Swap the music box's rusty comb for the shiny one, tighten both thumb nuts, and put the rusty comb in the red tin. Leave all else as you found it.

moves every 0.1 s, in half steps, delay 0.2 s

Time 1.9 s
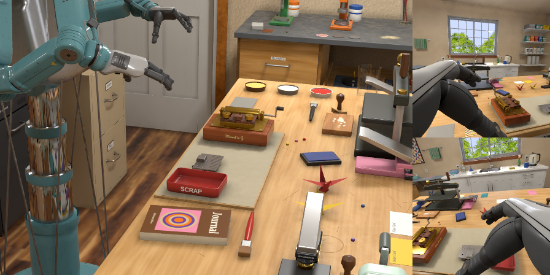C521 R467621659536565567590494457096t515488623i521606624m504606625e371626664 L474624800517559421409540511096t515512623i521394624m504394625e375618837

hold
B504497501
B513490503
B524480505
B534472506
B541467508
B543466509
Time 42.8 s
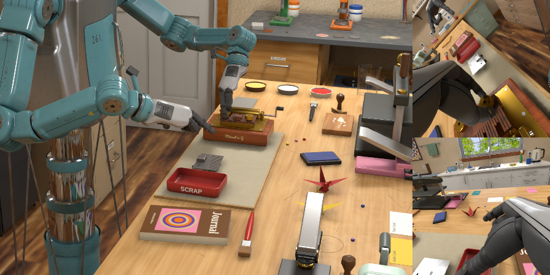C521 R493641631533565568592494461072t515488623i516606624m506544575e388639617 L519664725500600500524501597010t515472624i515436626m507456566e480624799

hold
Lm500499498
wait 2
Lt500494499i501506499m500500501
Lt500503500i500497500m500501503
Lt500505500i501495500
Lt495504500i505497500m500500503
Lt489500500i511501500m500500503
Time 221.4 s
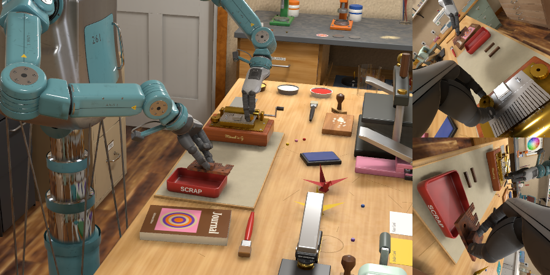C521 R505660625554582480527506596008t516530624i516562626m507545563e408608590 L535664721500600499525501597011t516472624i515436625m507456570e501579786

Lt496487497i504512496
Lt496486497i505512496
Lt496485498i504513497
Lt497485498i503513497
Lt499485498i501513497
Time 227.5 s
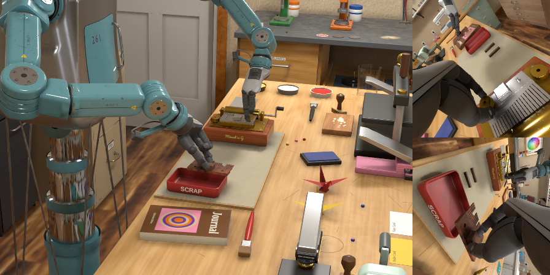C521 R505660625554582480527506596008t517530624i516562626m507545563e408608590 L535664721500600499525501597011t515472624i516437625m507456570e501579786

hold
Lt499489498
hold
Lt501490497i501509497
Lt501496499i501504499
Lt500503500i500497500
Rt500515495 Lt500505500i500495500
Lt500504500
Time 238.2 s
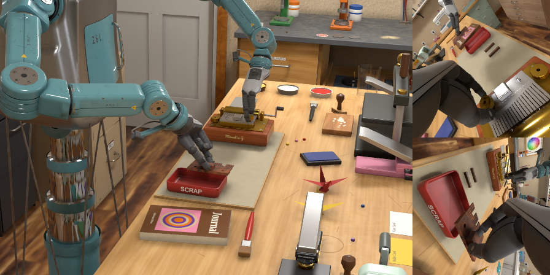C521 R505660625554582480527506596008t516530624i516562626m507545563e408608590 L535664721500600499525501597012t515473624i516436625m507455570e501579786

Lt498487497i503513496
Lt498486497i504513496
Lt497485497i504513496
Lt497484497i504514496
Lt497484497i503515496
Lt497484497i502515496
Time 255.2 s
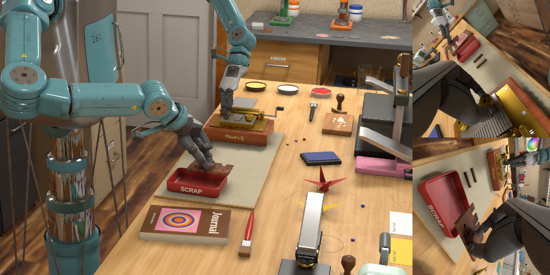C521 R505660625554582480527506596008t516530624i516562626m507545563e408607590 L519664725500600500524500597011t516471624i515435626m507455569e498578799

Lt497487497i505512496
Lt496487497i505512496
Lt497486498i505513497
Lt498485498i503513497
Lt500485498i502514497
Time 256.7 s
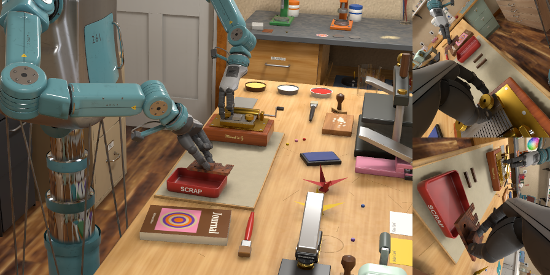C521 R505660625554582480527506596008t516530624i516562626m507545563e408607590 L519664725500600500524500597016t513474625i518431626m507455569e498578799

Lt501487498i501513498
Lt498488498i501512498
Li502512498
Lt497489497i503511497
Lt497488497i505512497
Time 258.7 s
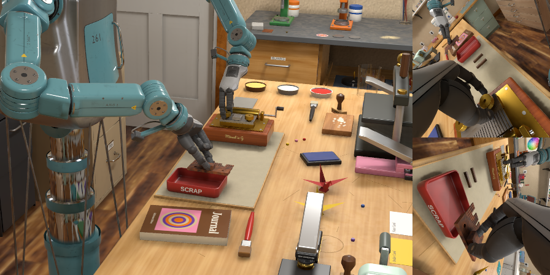C521 R505660625554582480527506596008t516530624i516562626m507545563e408607590 L519664725500600500524500597016t515474624i516431625m507455569e498578799

Lt501487498i502513498
Lt498489498
Lt497489497
Lt496488497i503512497
Lt497487497i505512497
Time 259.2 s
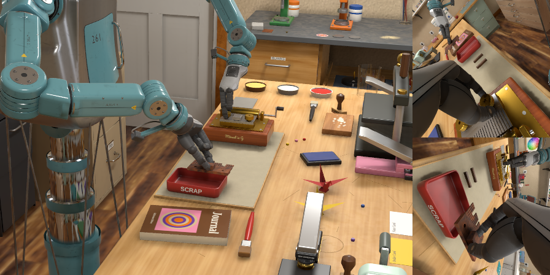C521 R505660625554582480527506596008t516530624i516562626m507545563e408607590 L519664725500600500524500597011t515471625i516435626m507455569e498578799

Lt496486497i505513496
Lt497485497i505514496
Lt498485498
Lt500485498i501514497
hold
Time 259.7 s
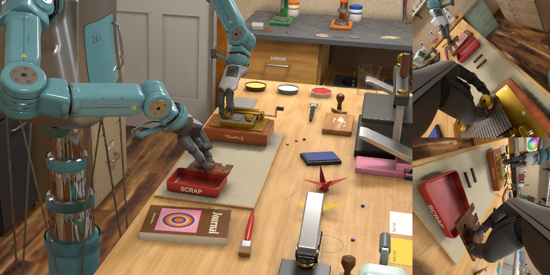C521 R505660625554582480527506596008t516530624i516562626m507545563e408607590 L519664725499600500524500597005t505467624i526438626m507455569e498578800

Lt497499500i504501500
Lt496502500i505498500
Lt497503500i503497500
Lt502506500i497494500
Lt509508500i490493500
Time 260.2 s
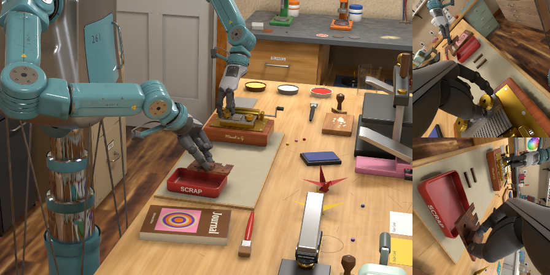C521 R505660625554582480527506596008t516530624i516562626m507545563e408607590 L519664725499600500524500597004t501466625i532439626m507455569e498578800

Lt514507499i485493499
Lt513504499i487497499
Lt508498499i493503499
Lt503491499i498510499
Lt501487498i501513498
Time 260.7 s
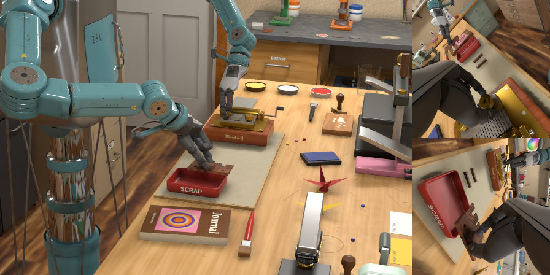C521 R505660625554582480527506596008t516530624i516562626m507545563e408607590 L519664725500600500524500597015t516474624i515432625m507455569e498578799

Lt498488498i502512498
Lt497489497
Lt497488497i504512497
Lt497488497i505512496
Lt496487497i505513496
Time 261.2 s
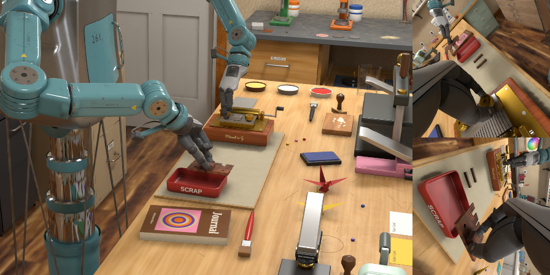C521 R505660625554582480527506596008t516530624i516562626m507545563e408607590 L519664725499600500524500597010t514471624i516435626m507455569e498578800

Lt497486497i504513496
Lt498485498i503513497
Lt499485498i501514497
Lt501486498i500513497
Lt497498500i503503500
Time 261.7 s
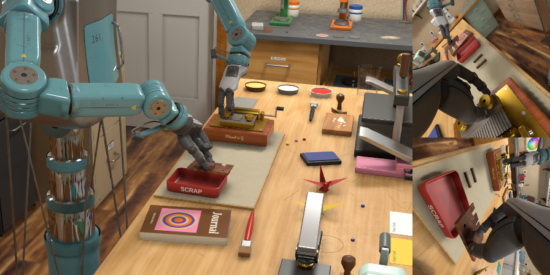C521 R505660625554582480527506596008t516530624i516562626m507545563e408607590 L519664725499600500524500597004t505467624i526439626m507455569e498577800

Lt495501500i504499500
Lt496502500i504498500
Lt500504500i500496500
Lt506507500i493493500
Lt513508500i486492500
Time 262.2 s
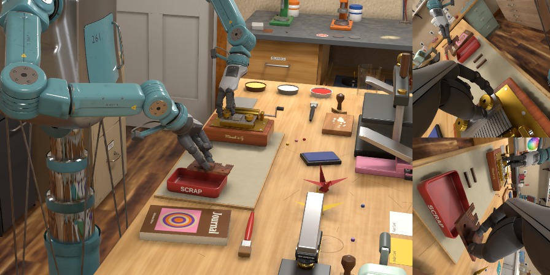C521 R505660625554582480527506596008t516530624i516562626m507545563e408607590 L519664725500600500524500597006t501467625i532438626m507455569e498578800

Lt515506499i485495499
Lt510500499i491501499
Lt505493499i497508499
Lt501488498i501512498
Lt498488498i502513498
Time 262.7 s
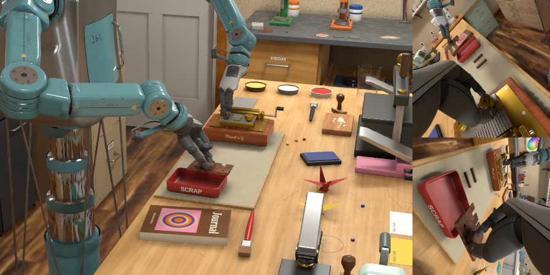C521 R505660625554582480527506596008t516530624i516562626m507545563e408607590 L519664725500600500524500597013t517472624i515434625m507455569e498578799

hold
Lt497489497i503512497
Lt497488497i504512496
Lt496487497i504512496
Lt496486497i504513496
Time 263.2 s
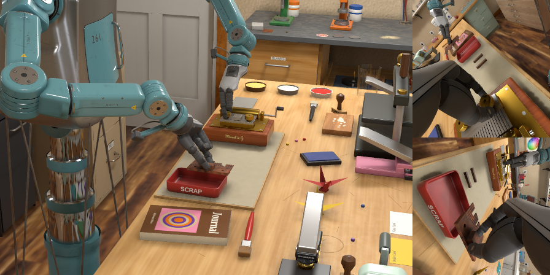C521 R505660625554582480527506596008t516530624i516562626m507545563e408607590 L519664725499600500524500597010t513471624i518436626m507455569e498578800

Lt497485498i503513497
Lt499485498i503514497
Lt501485498
Lt497497500i503503500
Lt496500500i503500500
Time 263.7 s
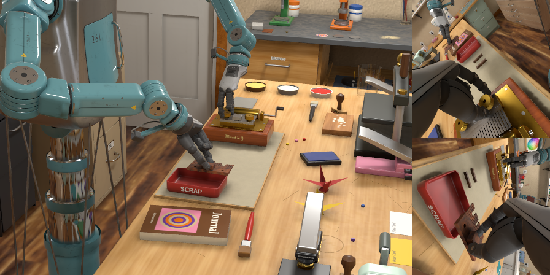C521 R505660625554582480527506596008t516530624i516562626m507545563e408607590 L519664725499600500524500597003t504466624i528440626m507455569e498577800

Lt495502500i504499500
Lt498503499i502497499
Lt503506499i496494499
Lt511508500i489492500
Lt515507500i485494500
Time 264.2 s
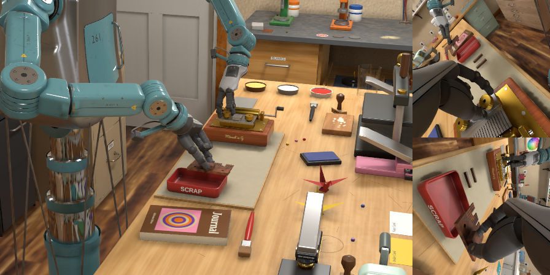C521 R505660625554582480527506596008t516530624i516562626m507545563e408607590 L519664725500600500524500597007t501469624i530437625m507455569e498578800

Lt512502500i488498500
Rt501516495i502485495 Lt506496499i494505499
Lt502489498i499511498
Lt501487498i501513498
Lt498489498i502512498
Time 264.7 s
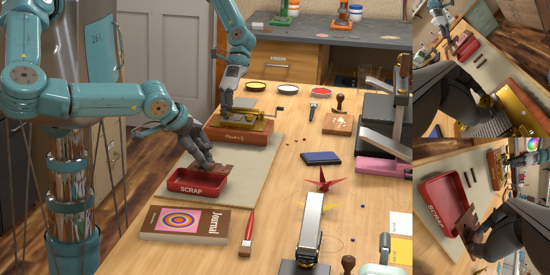C521 R505660625554582480527506596008t516530624i516562626m507545563e408607590 L519664725500600500524500597012t516472624i515434625m507455569e498578799

Lt498489497i503512497
Lt497488497i504512497
Lt497488497i505512496
Lt497487497i505513496
Lt497486497i504513496
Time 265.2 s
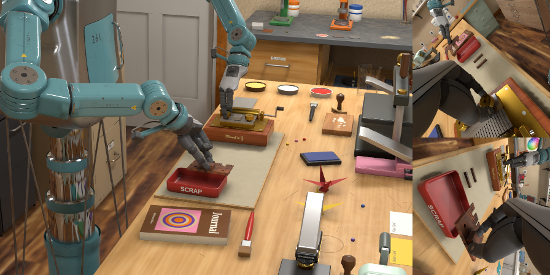C521 R505660625554582480527506596008t516530624i516562626m507545563e408607590 L519664725499600500524500597010t512470624i519436626m507455569e498578799

Lt498485498i502513497
Lt500485498i501514497
hold
Lt497498500i504502500
Lt495501500i504499499
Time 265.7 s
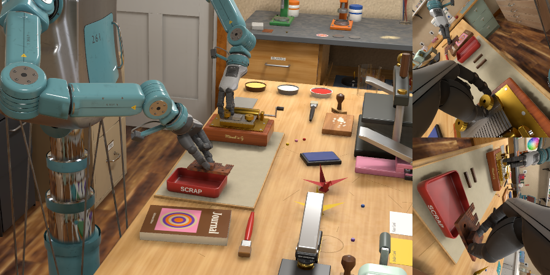C521 R505660625554582480527506596008t516530624i516562626m507545563e408607590 L519664725499600500524500597002t503465624i528440626m507455569e498577800

Lt496502500i503498499
Lt501505500i499495500
Lt508508499i492492500
Lt514508499i486493500
Lt514506500i486495500
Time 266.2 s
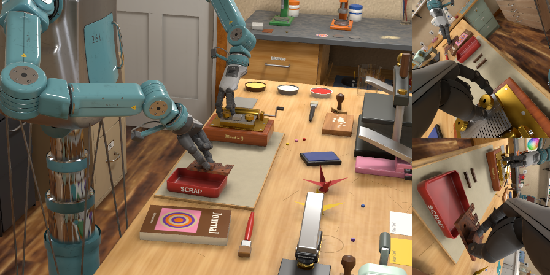C521 R505660625554582480527506596008t516530624i516562626m507545563e408607590 L519664725500600500524500597009t503470625i528435625m507455569e498578800

Lt509499500i492502500
Lt504492499i498509499
Lt501487498i501514498
Lt498488497i502512497
Lt497489497i502512497
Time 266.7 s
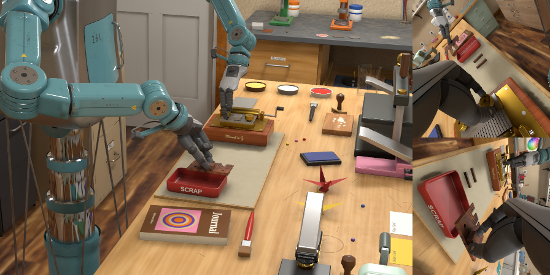C521 R505660625554582480527506596008t516530624i516562626m507545563e408607590 L519664725500600500524500597011t517471624i515435626m507455569e498578799

Lt497488497i503512497
Lt497488497i504512496
Lt496487497i504512496
Lt496486498i504513497
Lt497485498i503513497
Lt499485498i503514497
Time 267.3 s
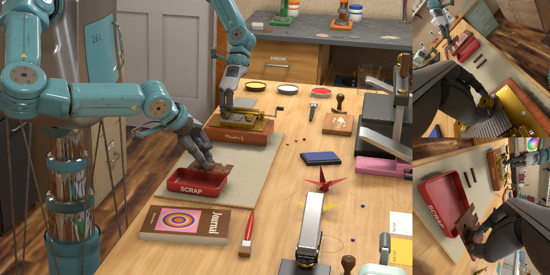C521 R505660625554582480527506596008t516530624i516562626m507545563e408607590 L519664725499600500524500597009t510470624i521436625m507455569e498578800

Lt501485498
Lt497497500i503503500
Lt496500500i504500500
Lt495502500i504499500
L500502500t498504499i500496499
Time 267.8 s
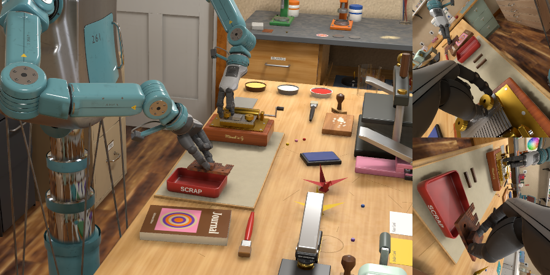C521 R505660625554582480527506596008t516530624i516562626m507545563e408607590 L519664725500600500524500597003t502465625i529440626m507455569e498577800

Lt505507499i494493499
Lt512508500i487492500
Lt515506500i485494500
Lt511501500i490499500
Lt506494499i496506499
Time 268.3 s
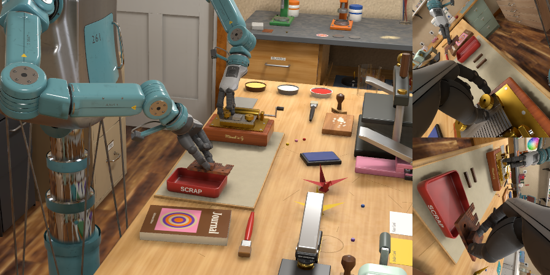C521 R505660625554582480527506596008t516530624i516562626m507545563e408607590 L519664725500600500524500597014t509473625i522432625m507455569e498578800

Lt502489498i500512498
Lt501487497i502513498
Lt498489497
Lt497489497i503512497
Lt496488497i503512496
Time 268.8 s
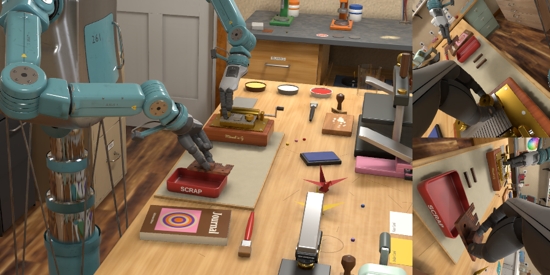C521 R505660625554582480527506596008t516530624i516562626m507545563e408607590 L519664725500600500524500597011t516471624i516435626m507455569e498578800

Lt496487497i504512496
Lt496486497i505513496
Lt497485498i504513497
Lt499485498i503514497
Lt500485498i501514497
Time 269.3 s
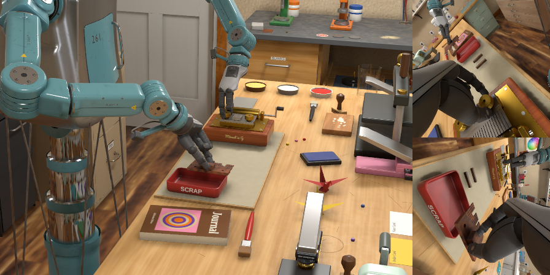C521 R505660625554582480527506596008t516530624i516562626m507545563e408607590 L519664725499600500524500597007t507468624i523437625m507455569e498578800

hold
Lt496499500i503501500
Lt495502500i504498500
Lt497503500i503497500
Lt502506500i497494500
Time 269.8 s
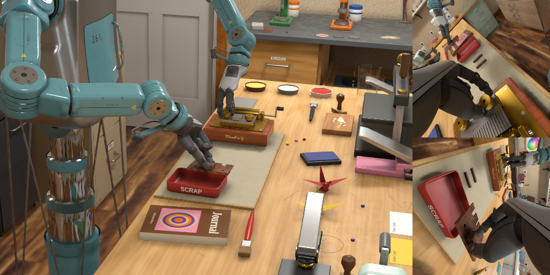C521 R505660625554582480527506596008t516530624i516562626m507545563e408607590 L519664725499600500524500597003t501466625i530440626m507455569e498578800

Lt509508500i490492500
Lt515507500i485493500
Lt514504499i488498499
Lt508497499i493504499
Lt503491498i499510498
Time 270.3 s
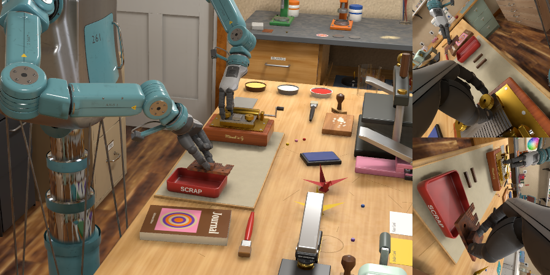C521 R505660625554582480527506596008t516530624i516562626m507545563e408607590 L519664725500600500524500597016t514474625i517431626m507455569e498578800

Lt501487498i501513498
Lt498489498i502512498
Lt497489497
Lt496488497i503512497
Lt496488497i504512496
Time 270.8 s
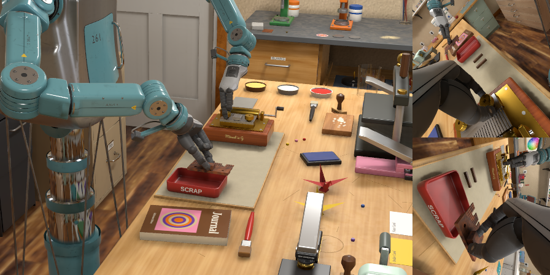C521 R505660625554582480527506596008t516530624i516562626m507545563e408607590 L519664725499600500524500597011t515471624i515435626m507455569e498578800

Lt496487497i505513496
Lt497486497i505513496
Lt498485498i504513497
Lt499485498i502514497
Lt501486498
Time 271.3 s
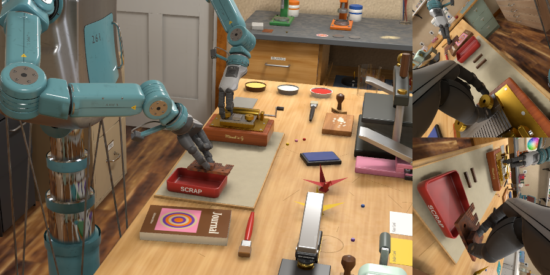C521 R505660625554582480527506596008t516530624i516562626m507545563e408607590 L519664725499600500524500597006t507468624i524437625m507455569e498578800

Lt497498500i503503500
Lt495501500i504499500
Li504498500
Lt500504500i500496500
Lt506507500i493493500
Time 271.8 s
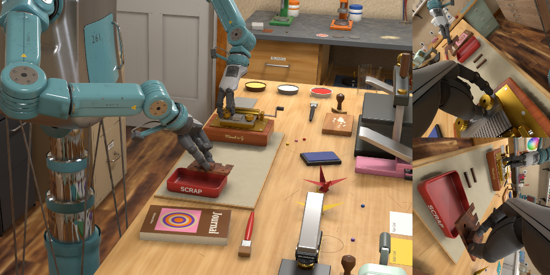C521 R505660625554582480527506596008t516530624i516562626m507545563e408607590 L519664725499600500524500597004t501466625i531439626m507455569e498578800

Lt513508499i486493499
Lt515506499i486495499
Lt510500499i491500499
Lt505493499i497507499
Lt501488498i500512498
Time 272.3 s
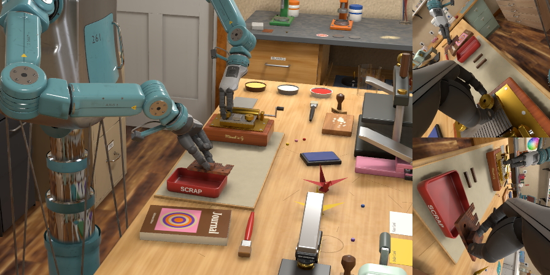C521 R505660625554582480527506596008t516530624i516562626m507545563e408607590 L519664725500600500524500597016t516474624i516431625m507455569e498578800

Lt498488498i501513498
Li502512498
Lt497489497i503512497
Lt497488497i504512497
Lt496487497i505512496
Lt496486497i505513496
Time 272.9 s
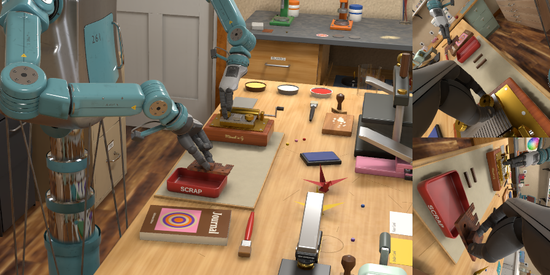C521 R505660625554582480527506596008t516530624i516562626m507545563e408607590 L519664725499600500524500597010t514471624i516435626m507455569e498578800

Lt497485498i504514497
Lt499485498i503514497
Lt501485498
Lt497497500i503503500
Lt496500500i503500500
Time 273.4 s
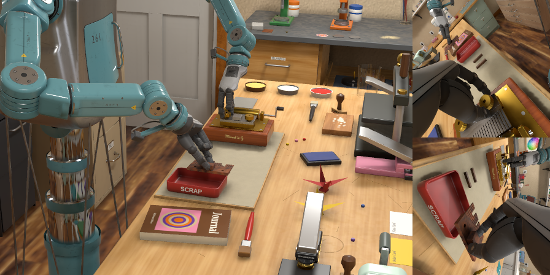C521 R505660625554582480527506596008t516530624i516562626m507545563e408607590 L519664725499600500524500597004t504466624i527439626m507455569e498578800

Lt495502500i504499500
Lt498503499i502497499
Lt504506500i496494500
Lt511508500i489492500
Lt515507500i485494500
